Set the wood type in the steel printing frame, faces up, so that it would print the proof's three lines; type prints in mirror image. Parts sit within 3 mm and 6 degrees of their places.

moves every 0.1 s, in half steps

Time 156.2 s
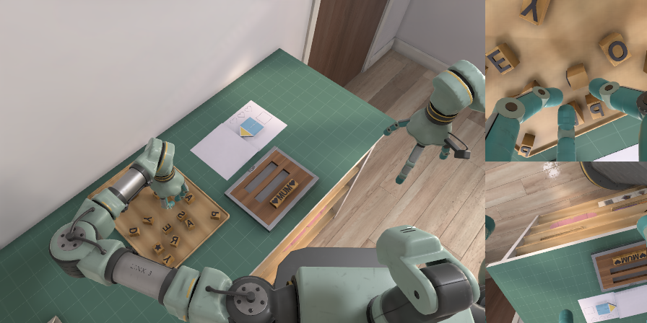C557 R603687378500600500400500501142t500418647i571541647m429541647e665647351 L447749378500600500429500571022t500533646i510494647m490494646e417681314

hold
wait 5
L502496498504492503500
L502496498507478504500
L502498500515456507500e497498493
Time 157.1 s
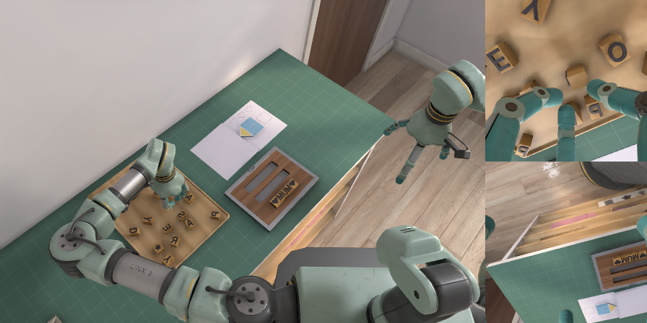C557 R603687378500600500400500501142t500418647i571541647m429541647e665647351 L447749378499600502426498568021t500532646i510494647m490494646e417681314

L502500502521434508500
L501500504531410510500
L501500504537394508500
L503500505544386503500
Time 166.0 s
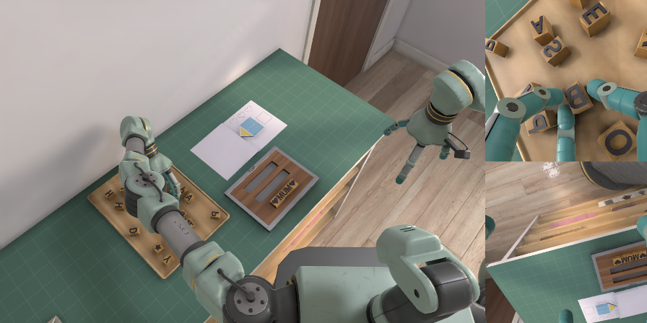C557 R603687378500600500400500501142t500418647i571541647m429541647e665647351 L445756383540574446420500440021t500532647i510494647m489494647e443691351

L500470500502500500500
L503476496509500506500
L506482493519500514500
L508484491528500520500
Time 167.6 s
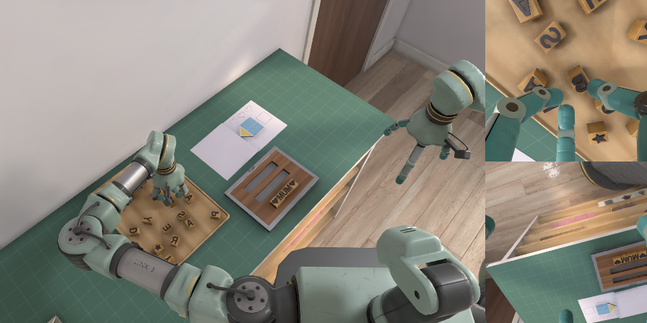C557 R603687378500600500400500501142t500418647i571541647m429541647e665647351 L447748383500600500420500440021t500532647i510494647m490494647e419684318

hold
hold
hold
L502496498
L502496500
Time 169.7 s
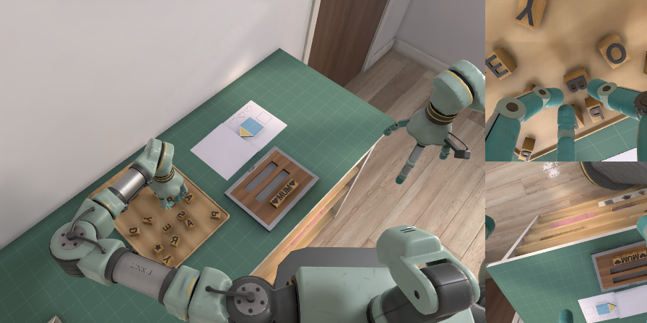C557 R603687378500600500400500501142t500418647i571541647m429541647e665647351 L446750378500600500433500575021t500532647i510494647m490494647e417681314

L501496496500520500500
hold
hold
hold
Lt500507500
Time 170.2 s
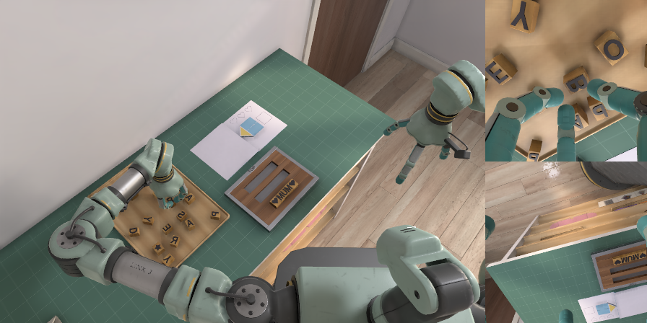C557 R603687378500600500400500501142t500418647i571541647m429541647e665647351 L446750378500600500438500578021t500532647i510494647m490494647e417680314

hold
hold
hold
Lt500501500
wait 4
L503508495502498500500
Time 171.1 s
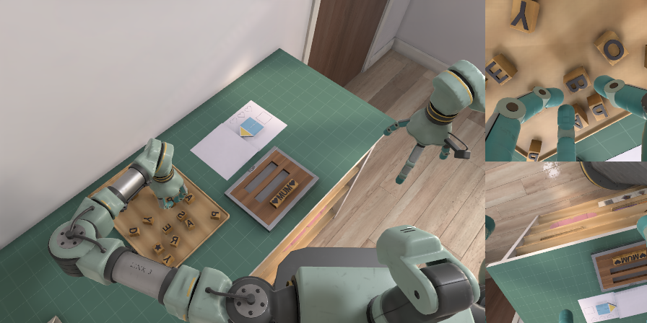C557 R603687378500600500400500501142t500418647i571541647m429541647e665647351 L446750378500600500438500578026t500539647i510494647m490494647e417680314

L505518495
L505528495
L503528496
L502524498
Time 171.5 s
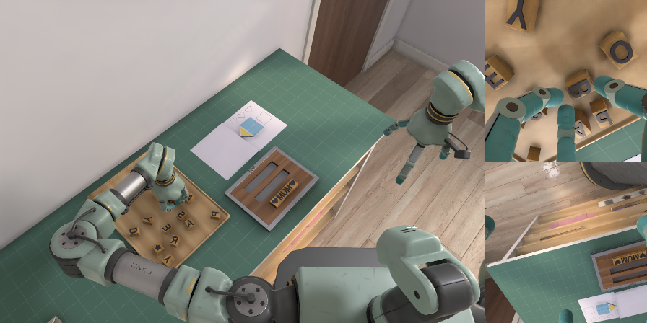C557 R603687378500600500400500501142t500418647i571541647m429541647e665647351 L447754377500600500437500578026t500539647i510494647m490494647e417681314

L502516498
hold
hold
hold
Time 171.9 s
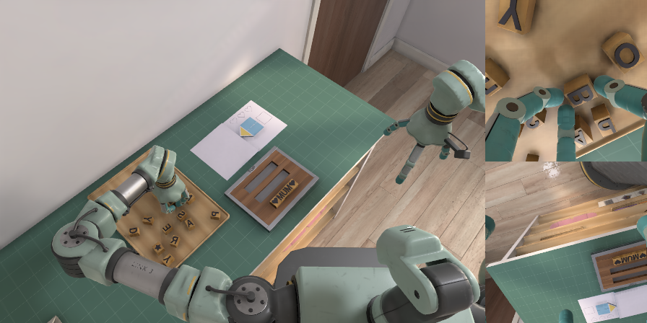C557 R603687378500600500400500501142t500418647i571541647m429541647e665647351 L447757378500600500437500578026t500539647i510494647m490494647e417682315

Lt500495500i497502500m504502500
hold
Lt500495500
Lt500495500i498502499m503502499
Lt500493499i497502498m503503498
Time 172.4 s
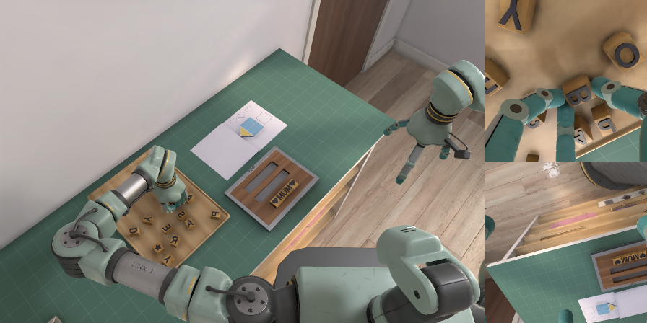C557 R603687378500600500400500501142t500418647i571541647m429541647e665647351 L447756377500600500437500578021t500536647i508495648m492495648e417682315

Lt500491498i497503498m503504498
Lt500490497m503505497
Li497504497
Li497505497m502506497
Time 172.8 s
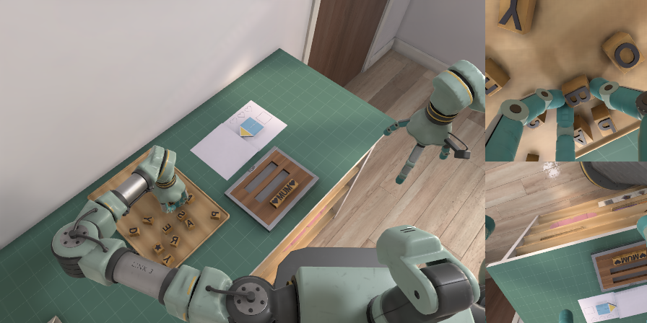C557 R603687378500600500400500501142t500418647i571541647m429541647e665647351 L447756377500600500437500578019t500534647i507494647m492494647e417682315

hold
hold
L500486498
L501474496
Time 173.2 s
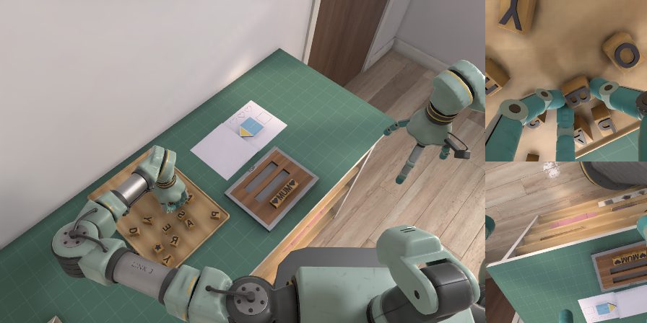C557 R603687378500600500400500501142t500418647i571541647m429541647e665647351 L447756377500600500437500578019t500534647i507495647m492495647e417682315

L500460498
L504454499
L512454502500510500500
L525456507498522500500
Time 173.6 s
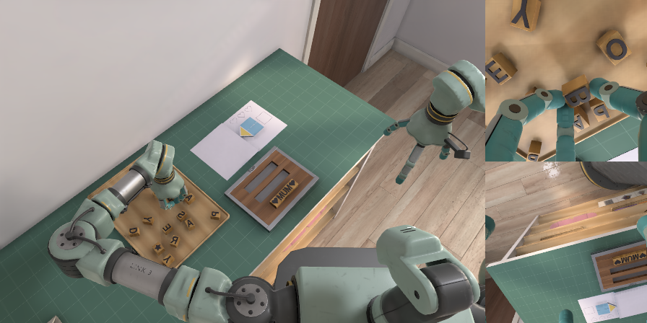C557 R603687378500600500400500501142t500418647i571541647m429541647e665647351 L447750378500600501438499578019t500534647i507495647m492495647e417680314

L548468516498546500500
L570480525498568500500
L595492534498594498500
L612496540499612496500
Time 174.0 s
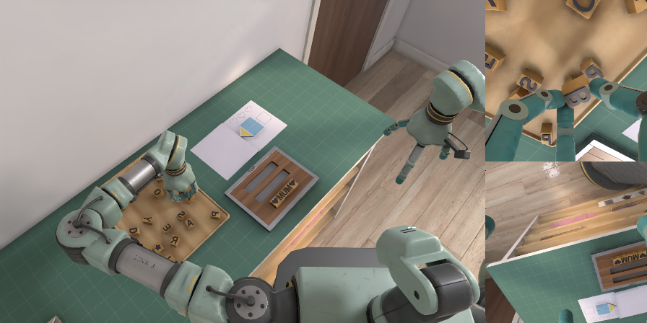C557 R603687378500600500400500501142t500418647i571541647m429541647e665647351 L457746382501600499469501595019t500534647i507495647m492495647e420679322

L624496544497622493500
L626496545499626494500
L627496547501626494500
L626498545502626492500
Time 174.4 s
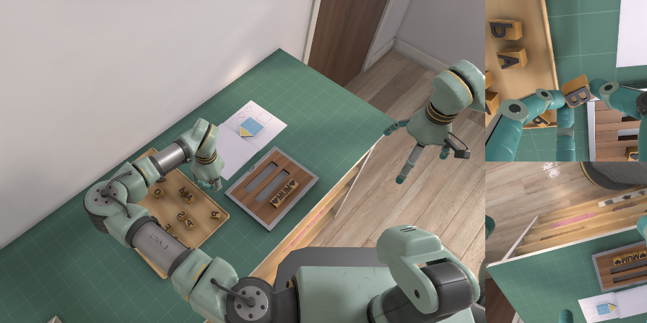C557 R603687378500600500400500501142t500418647i571541647m429541647e665647351 L478746390503600497541502591019t500534647i507495647m492495647e430679339

L625496547502626490500
L626498545502626490500
L626498545504628491500
L626500545504626489500
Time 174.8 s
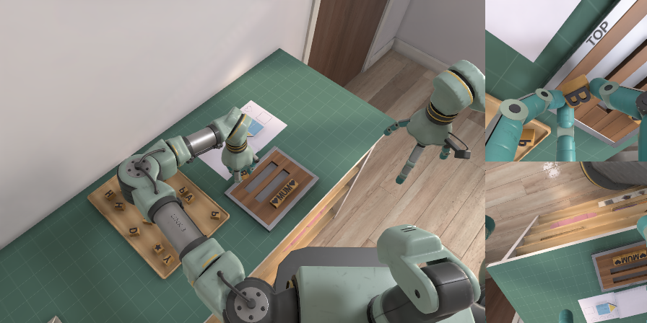C557 R603687378500600500400500501142t500418647i571541647m429541647e665647351 L500746398505600495593497538019t500534647i507495647m492495647e445677354

L624504544504624489500
L618506543507620487500
L606510539506608489500
L591510533506594489500
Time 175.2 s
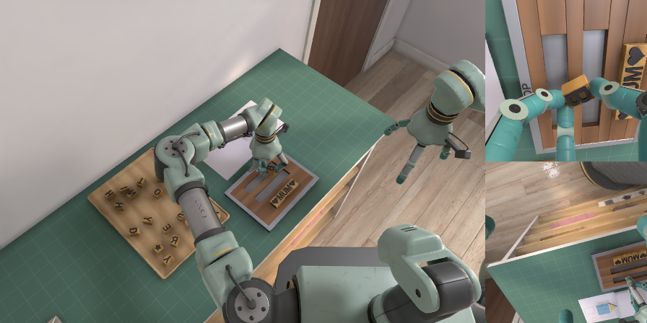C557 R603687378500600500400500501142t500418647i571541647m429541647e665647351 L520747406507599493594491467019t500534647i507495647m492495647e463676366

L570510525506574491500
L552510517504554493500
L531508509503534496500
L516506503
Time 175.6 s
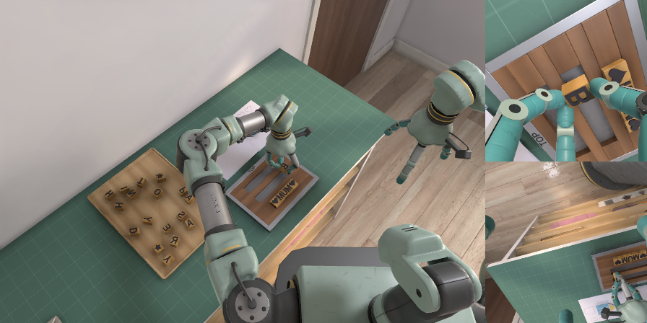C557 R603687378500600500400500501142t500418647i571541647m429541647e665647351 L531750410509599492575488435019t500534647i507495647m492495647e473677370

L504502501502506498500
hold
hold
L499496496500500500500
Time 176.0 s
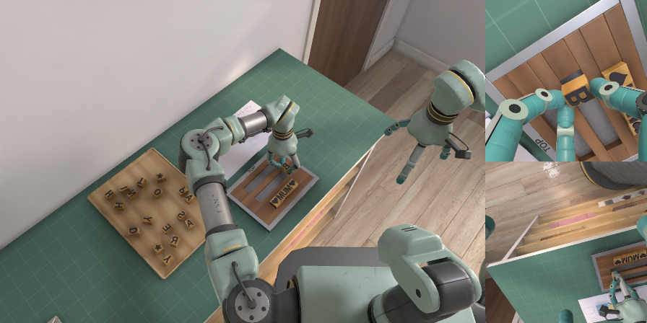C557 R603687378500600500400500501142t500418647i571541647m429541647e665647351 L532750411509599492573488433019t500534647i507495647m492495647e474677370

hold
L500498498
L498508498498500500500
L497516495496498499500
L497522493
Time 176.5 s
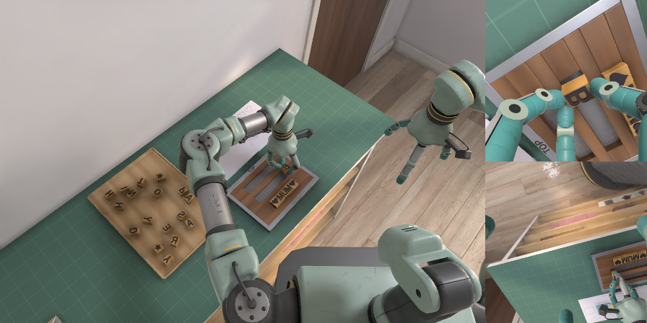C557 R603687378500600500400500501142t500418647i571541647m429541647e665647351 L532751411509599491573487433019t500534647i507495647m492495647e474678370

L497518495
L496512499
L496504501502500502500
L500498498509500508500
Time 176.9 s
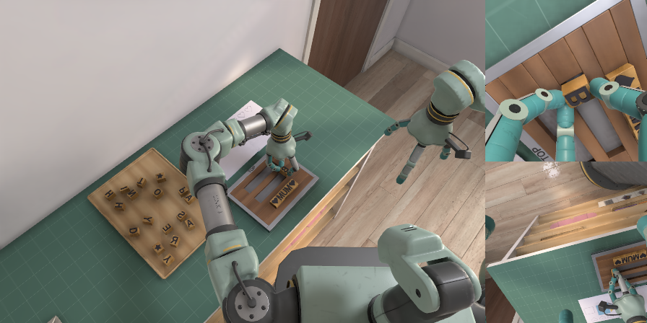C557 R603687378500600500400500501142t500418647i571541647m429541647e665647351 L531754411509599490574487434019t500534647i507495647m492495647e474680370

L506498493515500515500
L506500493515500515500
L505506495510500510500
L502506498505500505500
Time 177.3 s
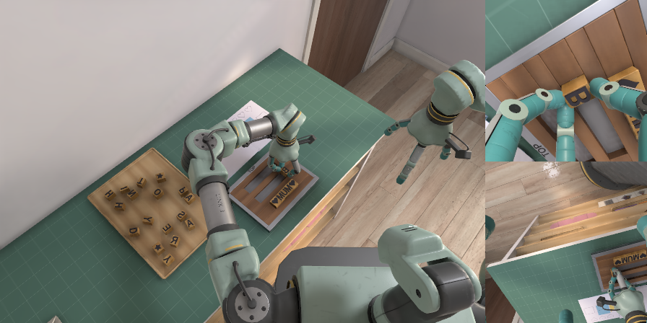C557 R603687378500600500400500501142t500418647i571541647m429541647e665647351 L532755410501600498574498433019t500534647i507495647m492495647e476678371

L502504500
hold
L498500500
L498498500
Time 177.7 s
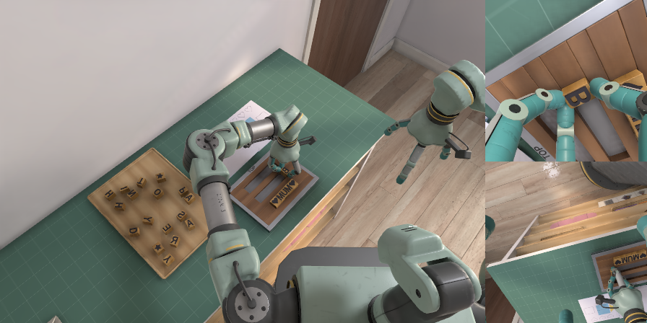C557 R603687378500600500400500501142t500418647i571541647m429541647e665647351 L532756411500600499574499433019t500534647i507495647m492495647e477678371

hold
hold
hold
Lt500507500i502499500m497499500
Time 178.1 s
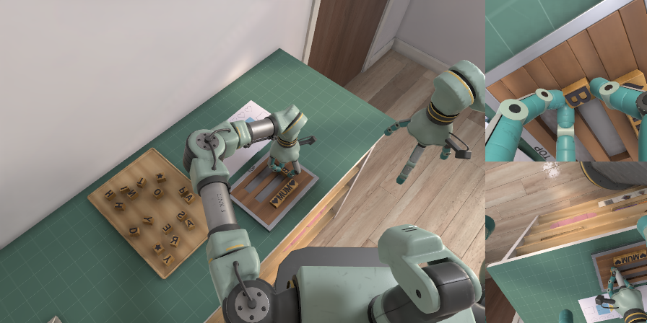C557 R603687378500600500400500501142t500418647i571541647m429541647e665647351 L532756411500600499574499433019t500534647i507495646m492495647e477678371

Li503498500m496499500
Lt500507500
Lt500505500
Lt500501500i501500500m501500500
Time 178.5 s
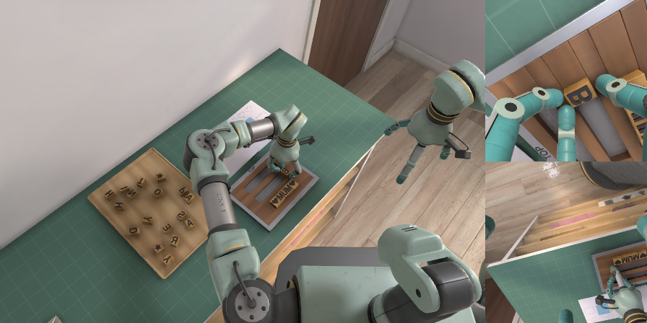C557 R603687378500600500400500501142t500418647i571541647m429541647e665647351 L532756411500600499574499433029t500542647i509493646m488494647e477678371

Lt500498500m501500500
Li500501500
Lm501500500
Lt500499500
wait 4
L496498497
hold
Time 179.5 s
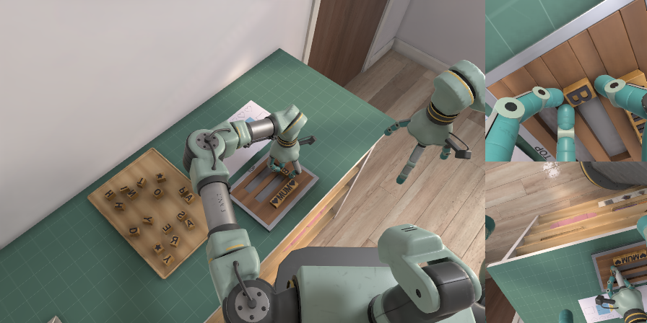C557 R603687378500600500400500501142t500418647i571541647m429541647e665647351 L532756411500600499574499433026t500540647i510494646m490494647e477678371

hold
hold
L498488498
L498476498
L498462498
